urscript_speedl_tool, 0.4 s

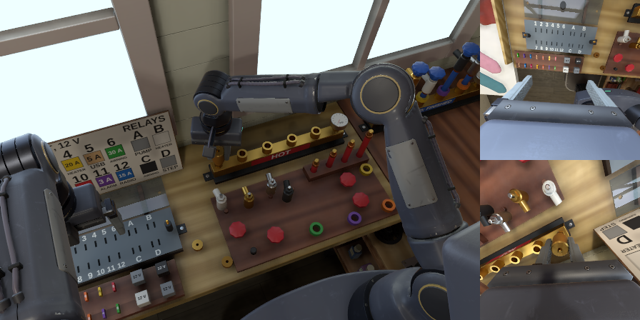R -46 798 513, 0 100 0, -100 0 4, 31. L -252 606 224, 0 100 0, 94 0 35, 110. Base. Camera 884, 1 85 53, 100 -1 0

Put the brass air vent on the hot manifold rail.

speedl(in_tool([-0.001, 0.000, -0.019, 0.00, 0.00, 0.00]), a=5) # right
rq_move(210) # right
speedl(in_tool([0.002, -0.001, 0.001, 0.00, 0.00, 0.00]), a=5) # left
rq_move(0) # left
set_base([0.000, 0.000, 0.000])
